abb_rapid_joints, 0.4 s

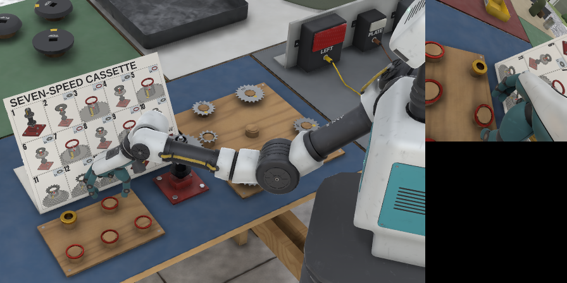R joints 39 -7 57 2 -60 -12, 651 -145 60, 1 0 -100, 97 24 1, 56, tips 15 12 124, 24 83 125, 6 83 125, -9 40 66, -21 39 60. Torso joints 430. Base. Camera 120 1005 1296, 18 -74 -65, -97 -26 3
MoveAbsJ [39.2,-6.6,57.4,1.9,-59.6,-11.6], vmax, fine, tool0;
g_MoveTo 56.1;
Set_thumb [15.0,11.5,124.2];
Set_index [23.9,82.5,125.1];
Set_middle [6.0,82.7,125.2];
Set_ring [-9.5,40.4,65.7];
Set_little [-21.4,39.2,60.0];
Set_torso [429.7];
Set_base [0.0,0.0,0.0];

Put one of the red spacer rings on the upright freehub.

MoveAbsJ [39.4,-6.5,54.5,1.8,-56.4,-11.3], vmax, fine, tool0;
g_MoveTo 56.2;
Set_thumb [15.1,11.1,124.2];
Set_index [23.9,82.8,125.0];
Set_middle [6.1,82.9,125.3];
Set_ring [-9.7,40.6,66.6];
Set_little [-21.3,39.2,60.2];
Set_base [0.1,-0.1,0.0];
